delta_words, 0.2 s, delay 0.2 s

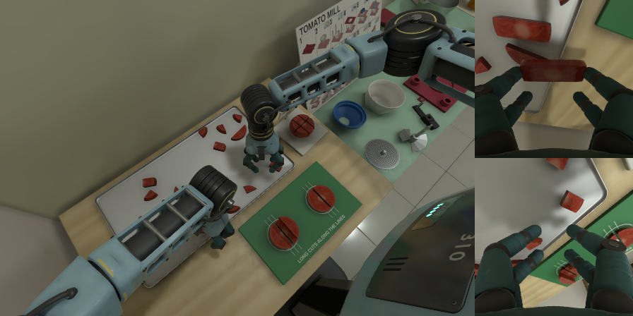R 89 623 275, 16 97 -19, 98 -17 -6, 30, tips 19 -23 131, 19 23 132, -19 22 131, -19 -22 131. L -65 625 90, -13 97 -18, 83 1 -55, 71, tips 18 43 131, 19 -45 131, -19 -38 131, -19 35 131. Base. Camera 1554, 2 90 43, 100 -2 0

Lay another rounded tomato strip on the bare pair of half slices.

R left 48 down 28 away 102 tipaway 10 cw 26 tipleft 4 close 1t500500500i500500500m500500500r500500500 L right 140 down 9 near 6 tipnear 1 cw 12 close 14t500496500i500506500r500500500 B500500500
